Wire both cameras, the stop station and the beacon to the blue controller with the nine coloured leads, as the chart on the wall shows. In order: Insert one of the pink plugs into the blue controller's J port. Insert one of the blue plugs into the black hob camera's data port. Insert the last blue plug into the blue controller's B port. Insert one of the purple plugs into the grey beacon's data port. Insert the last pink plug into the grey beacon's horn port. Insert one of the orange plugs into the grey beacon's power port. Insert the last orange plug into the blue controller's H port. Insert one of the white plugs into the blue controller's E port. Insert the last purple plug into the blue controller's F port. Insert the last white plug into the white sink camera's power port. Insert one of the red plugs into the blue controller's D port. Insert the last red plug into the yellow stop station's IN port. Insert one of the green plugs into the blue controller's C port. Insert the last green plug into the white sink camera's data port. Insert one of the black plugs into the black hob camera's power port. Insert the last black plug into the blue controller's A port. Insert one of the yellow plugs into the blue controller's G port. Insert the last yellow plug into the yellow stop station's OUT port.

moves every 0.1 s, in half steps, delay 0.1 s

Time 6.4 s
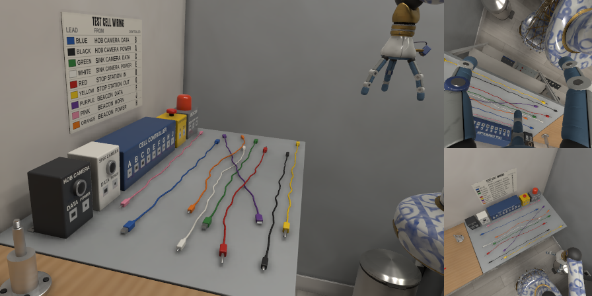C518 R625532503500600500474500404142t500418647i571541647m429541647e673467438

hold
B503499500
B510496500
B520493500
B529490500
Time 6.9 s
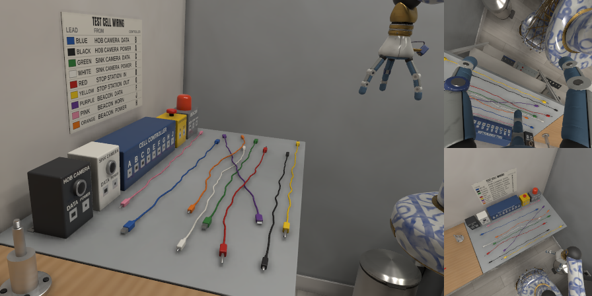C518 R621531506500600500474500404142t500418647i571541647m429541647e669467441

B535488500
B540486500
B543485499
B544484499
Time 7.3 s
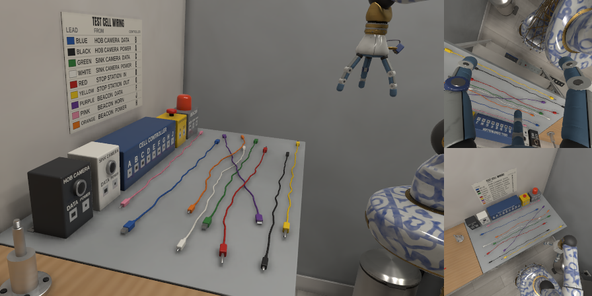C518 R606532516500600500473500404142t500418647i571541647m429541647e654467451

B541485500
B536487500
B529490500
B521493500
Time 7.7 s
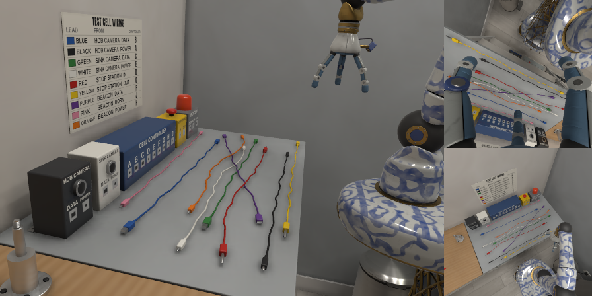C518 R594532525500600500473500404142t500418647i571541647m429541647e643467458

B511497500
hold
hold
hold
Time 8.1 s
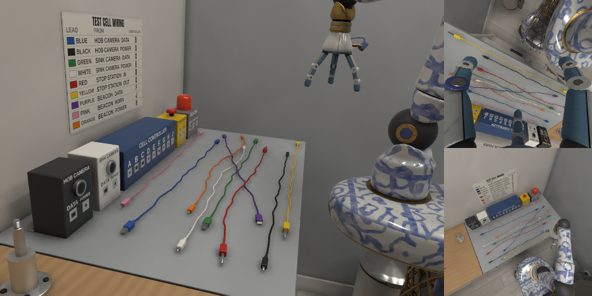C518 R590532527500600500473500404142t500418647i571541647m429541647e638467461

hold
hold
R480502499498508504500t500501500i499500500m501500500
R456508497500520508500t500507500i494497500m506497500
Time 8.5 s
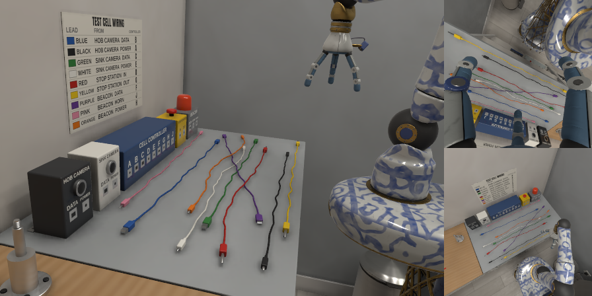C518 R590532527499600500473500404142t500418647i571541647m429541647e638467461

R435512494495530513500t500512500i490494500m510494500
R423514492491536514500t500511500i490494500m510494500
R410514490488542516500t500509499i491495499m509495499
R402516487486546518500t500506500i491495500m509495500
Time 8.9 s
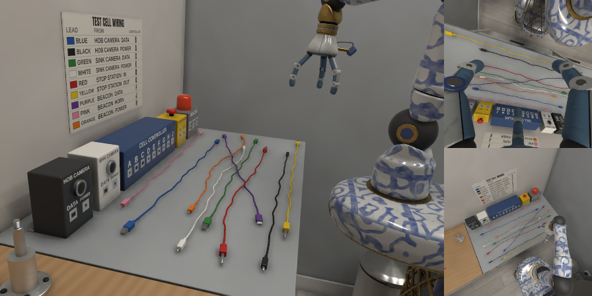C518 R572535525489599496448491415121t500431647i559534647m441534647e632467466

R402518481484548518500t500505500i491494500m509494500
R402516478481550515500t500505500i490494500m510494500
R402516476478550515500t500507500i490494500m510494500
R404518474477550513500t500508500i490495500m510494500
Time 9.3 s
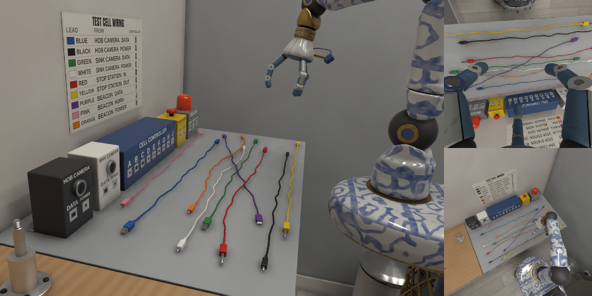C518 R550538521476596489423474442099t500438647i548528647m452528647e624467472

R405516470474550513500t500508500i490494500m510494500
R409516469473550511500t500508500i490494500m510494500
R419514471476546509500t500508500i490494500m510494500
R433512477478536506500t500509500i489494500m511494500
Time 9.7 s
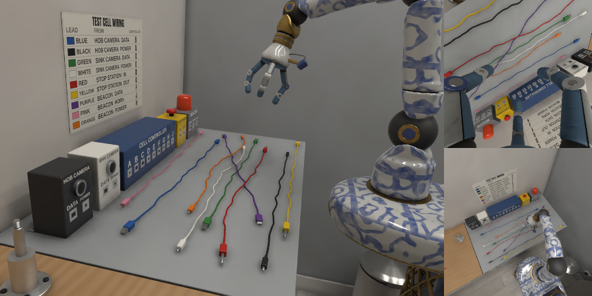C518 R531542514465592482410462479075t500448647i537521647m463521647e616468477

R462506486486520505500t500510500i489494500m511494500
R487502495496508504500t500512500i490495500m510495500
Rt500512500i495497500m505497500
Rt500512500i497498500m503498500
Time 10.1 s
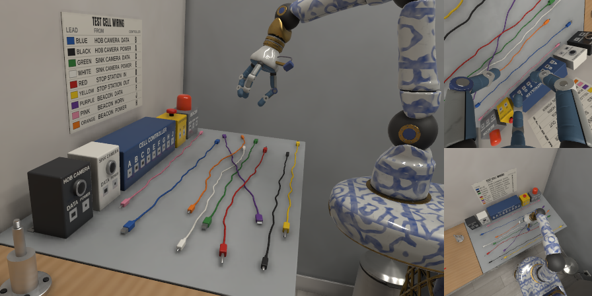C518 R526543512461590480410459489050t500461647i526515647m474515647e614468478

Rt500503499i498498499m502499499
Rt500508497i487492495m513493495
Rt500503500i499500500m501500500
R494500497497502500500
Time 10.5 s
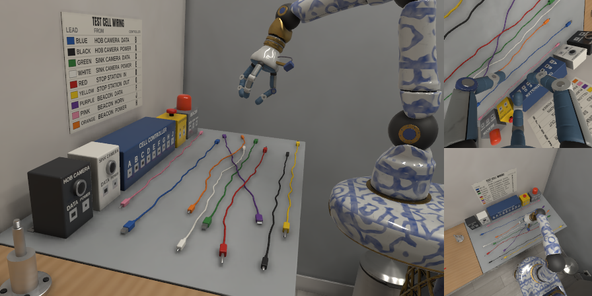C518 R526543513461590480410458489032t500470645i518510644m482511644e614468478

R481502491493510501500t500501501m494503502
R464508484486522502500t500502501
R446512476477532502500t500502500
R429516467467542500500i501500500
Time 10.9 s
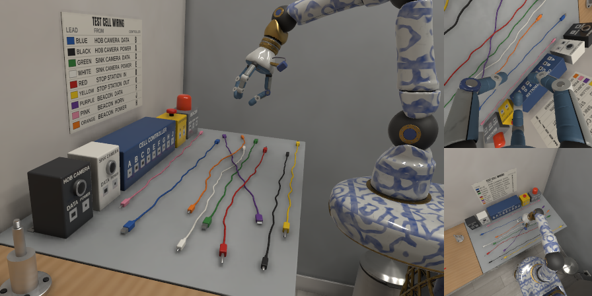C518 R518544509457587477410458507040t500472647i523514647m476514646e610469480

R414518456459554499500
R405524446452564498500
R398528439445570493500
R394534434437574490500
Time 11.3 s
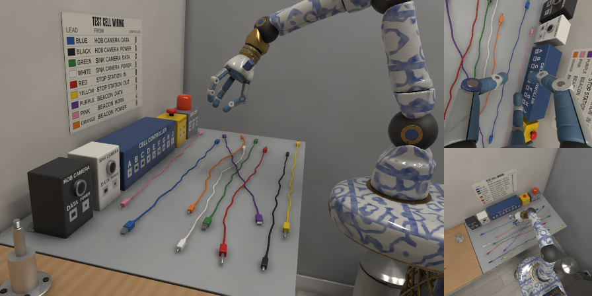C518 R501548500449581470420469552040t500472646i524514647m476514646e602471482

R394540429431578487500
R399546424429582481500
R407552422425584477500
R416558422425582474500
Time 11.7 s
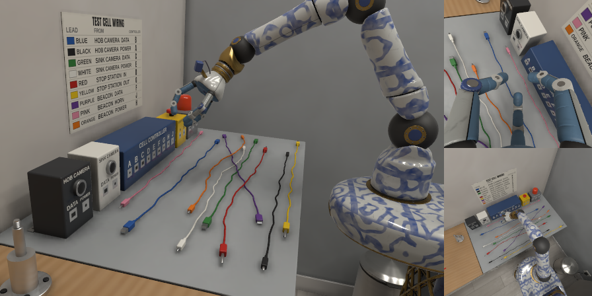C518 R478557484439571464464516592040t500472646i524514647m476514646e588478483

R427562426428578471500
R438564429433574471500
R449562435438568473500e449538471
R460560442445562475500
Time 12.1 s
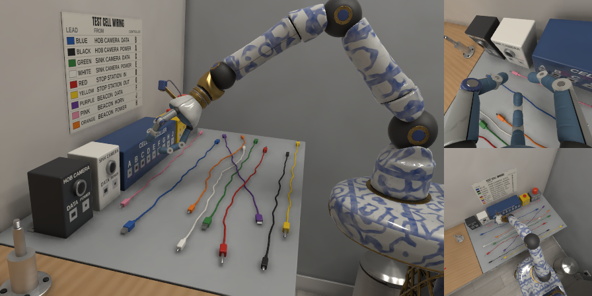C518 R461572467433566464529567569040t500472646i524514647m476514646e571488478

R471554451453554475500
R481546461463544480500
R487534471472532487500
R494522481482520492500
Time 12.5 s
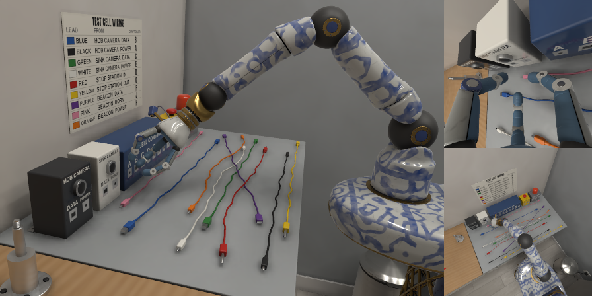C518 R456583458432566467557575533040t500472646i524514647m476514646e565494474

R496510493
R499502499499502499500
R500500500
hold
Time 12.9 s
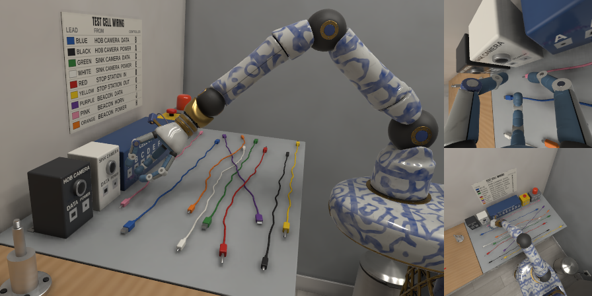C518 R456584457432566468559575528040t500472646i524514647m476514646e564495474

hold
R496508501
R487518504
R477530505
R474538507
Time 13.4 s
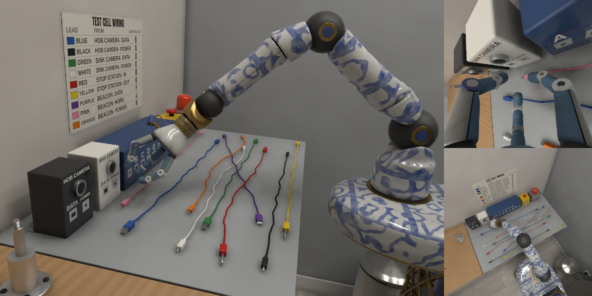C518 R454587458432566467559575528040t500472646i524514647m476514646e561499474

R478538506
R486534505
R493522501
R497508500
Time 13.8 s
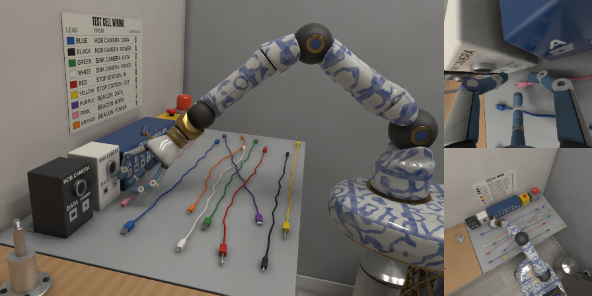C518 R450594459432566467559575529040t500472646i524514647m476514646e557504475

hold
hold
R500500497i499500500
R495508483500498500500m501500500
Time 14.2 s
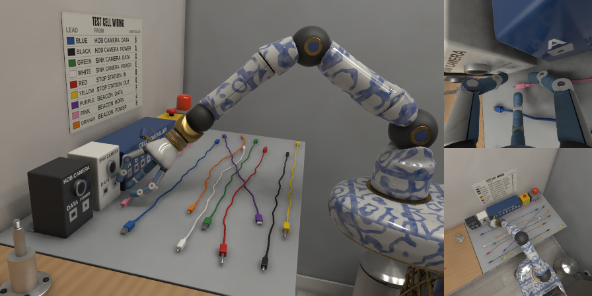C518 R449595458432566467559575528040t500472646i524514647m476514646e557505475

R490516471500496500500
R490522471500496500500
R494524481500496500500
R498522491
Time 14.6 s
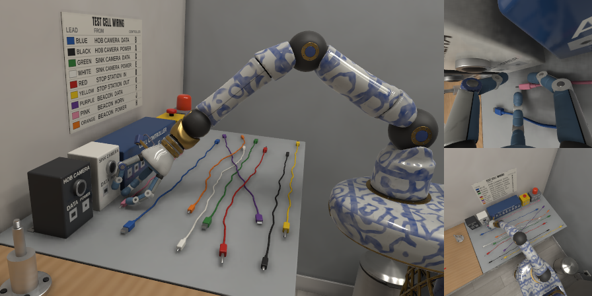C518 R448600453433566465559575530039t500472646i523514647m477514646e554509474

R500518497t500502500i498498500m502499500
R504510499500496500500t500508500i496497500m507496500
R510506496501490499500t500510500m504499500
R516504494503484497500t500505500i495499500m504499500
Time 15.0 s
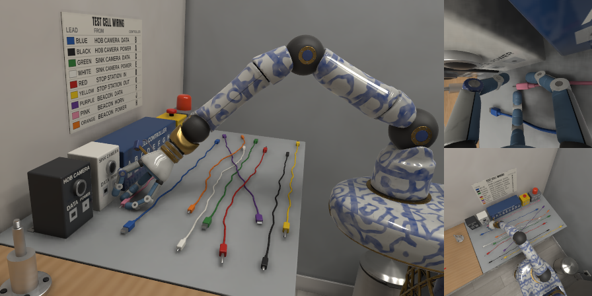C518 R448602452434566464558575532031t500476647i522510646m480510646e553510474

R524504491503480494500t500504500i495500500m504499500
R527504491503478494500i495500500
R527504491503478494500t500503499i497501499m502500500
R522502494503482494500t500501499m500502500
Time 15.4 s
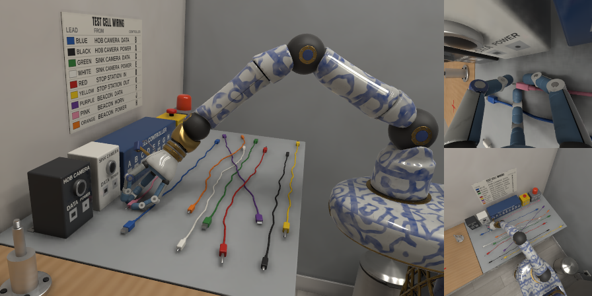C518 R453602450442569457555573542020t500482647i517507646m485507646e554509474

R516500494502488496500t500498500i501503500m497503501
R507494496500492497500t500490501i507506501m491506501
R501486501t500490501i508507502m490507502
R495478510497496503500m491506501
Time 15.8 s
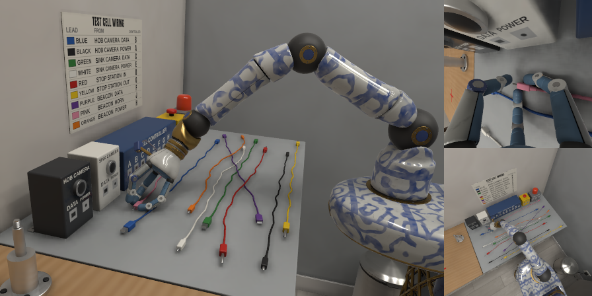C518 R456601449447571453553571547033t500475647i521512646m479511646e554509473

R492474518496494504500m496503500
R489476521496490504500t500499500i501501500m499501500
R489480521496490504500
R494488514
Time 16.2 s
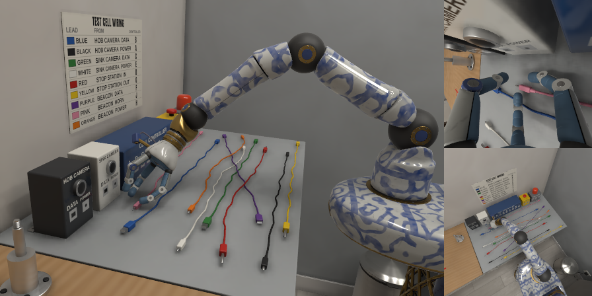C518 R454596453448568448548573548040t500472647i524514647m475514647e554509477

hold
R500500500499500501500
hold
hold
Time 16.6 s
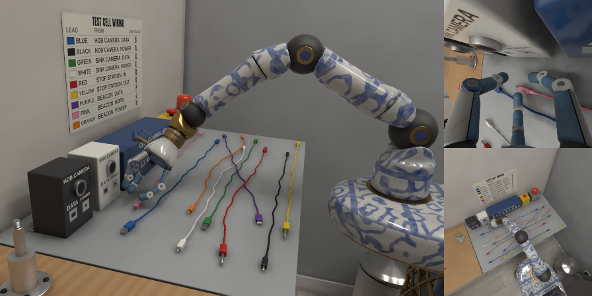C518 R454596454448567447547574548040t500472647i524514647m475514647e554510478

R504506496500494500500t500503500i497498500m503499500
R510514491500488500500t500505500i495497500m504497500
R512520489500486500500m504497500
R513520491500488500500t500504498i495497498m504497498
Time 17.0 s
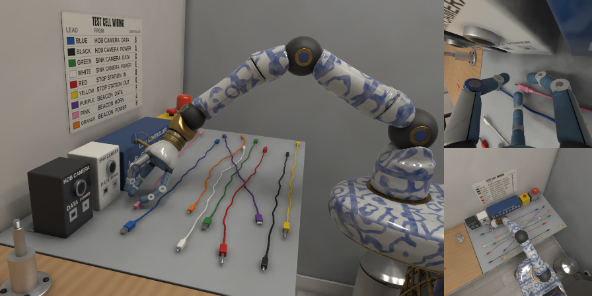C518 R456599452452567443543574551032t500477647i521512647m478512647e553512478

R509520495t500511496i486492494m514492494
R503520497500498500500t500501500i500499500m501500500
R501518499i503501502
R500514500t500494502i507504503
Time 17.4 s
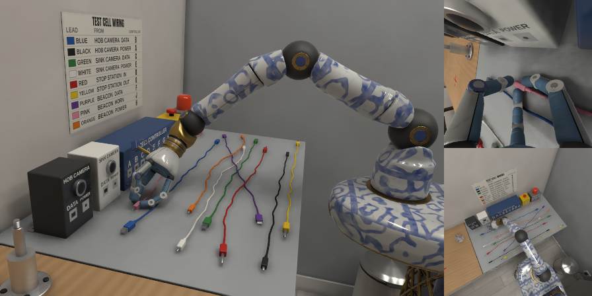C518 R457603451453567442542574552021t500481646i515508645m484508645e552514479

R500510500t500497501i505504502m496504503
Ri505506502m495505503
Rt500502500i502504502m498503502
R499510499t500508497i492498497m507499498
Rt500518491i479491488m519491489
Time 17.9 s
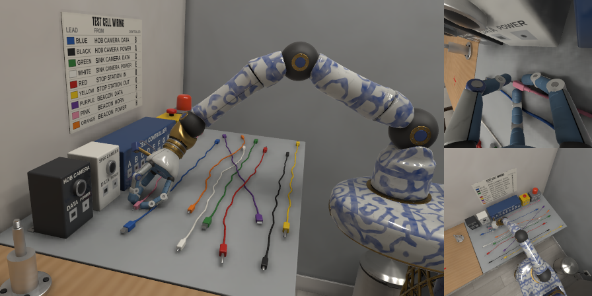C518 R457603452453567442542574552020t500480646i516506645m484506644e552514479

R499508499500500500500t500527485i468485477m531485478
Rt500522487i471486478m529487478
Rt500513493i476490484m526490483
Rt500507497i483494490m520495489
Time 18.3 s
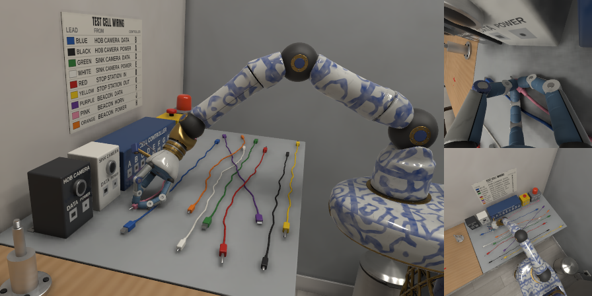C518 R457604451453567442541574552004t500493640i510501642m488501643e552515479

R499504501t500503499i486496493m516497492
R500506500t500510495i479492486m524493485
Rt500511493i478491485m524492484
R500506500t500511494i479492486m523493485
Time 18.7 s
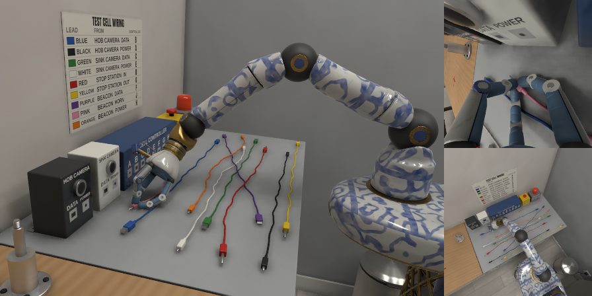C518 R457604451453567442541575552005t500492641i510502642m488501643e552515480

Rt500510494i480492487m522493486
R500508500t500509495m521494487
Ri481493488
Rt500516490i473489480m528490479
R500510500t500517488i472487477m530489476
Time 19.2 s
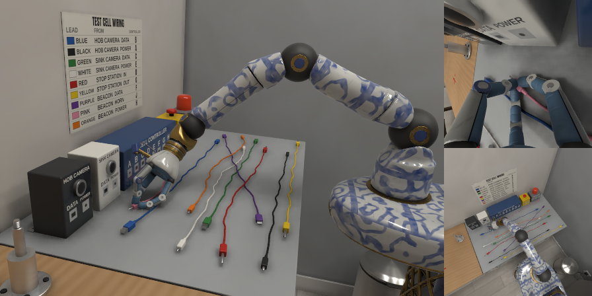C518 R457604451453566442541575552005t500492641i510502642m488501643e552515480

Ri471487476m530488476
hold
R500506500
R500500500
R500496500
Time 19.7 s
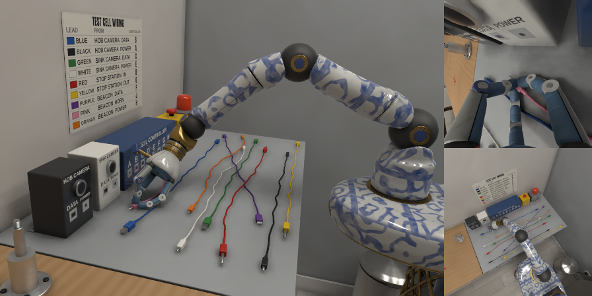C518 R457604451453566442541575552004t500492641i509501642m488500643e552515480

R500492500
R500486500
R500480500
R501472501t500515490m531489476
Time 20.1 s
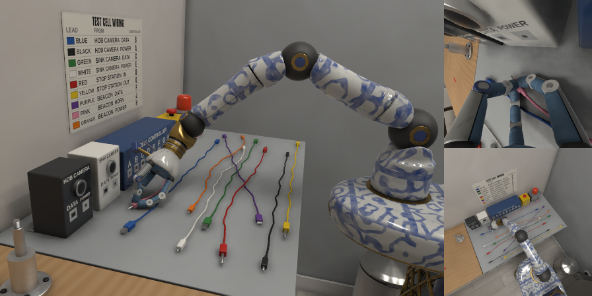C518 R457602451453567442542574552003t500493640i509501642m488500643e552514479

R503464500
R501460499
R501462499
R501474499
